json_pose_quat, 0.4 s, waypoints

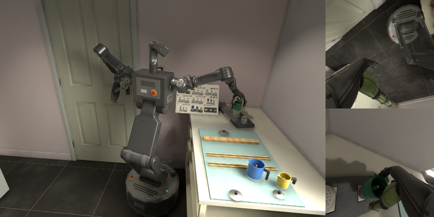R 414 -619 144, 0 1 -100, -5 -100 -1, 82, tips 15 -2 125, 24 95 125, 7 96 125, -10 40 64, -22 40 59. L 25 379 162, -88 -37 -30, -21 -25 94, 96, tips 15 12 123, 21 -106 124, 4 -106 125, -13 -107 122, -28 -104 102. Base. Camera -1232 -643 785, 83 37 -42, 42 -91 2
{"right": {"position": [0.414, -0.619, 0.144], "rotation": [0.006, -1.000, 0.027, -0.001], "gripper": 0.082, "thumb": [0.015, -0.002, 0.125], "index": [0.024, 0.095, 0.125], "middle": [0.007, 0.096, 0.125], "ring": [-0.010, 0.040, 0.064], "little": [-0.022, 0.040, 0.059]}, "left": {"position": [0.025, 0.379, 0.162], "rotation": [0.467, 0.702, -0.394, -0.366], "gripper": 0.096, "thumb": [0.015, 0.012, 0.123], "index": [0.021, -0.106, 0.124], "middle": [0.004, -0.106, 0.125], "ring": [-0.013, -0.107, 0.122], "little": [-0.028, -0.104, 0.102]}, "base": [0.000, 0.000, 0.000]}

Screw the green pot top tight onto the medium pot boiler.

{"right": {"position": [0.414, -0.619, 0.171], "rotation": [0.006, -1.000, 0.023, -0.001], "ring": [-0.010, 0.040, 0.065], "little": [-0.021, 0.040, 0.059]}}
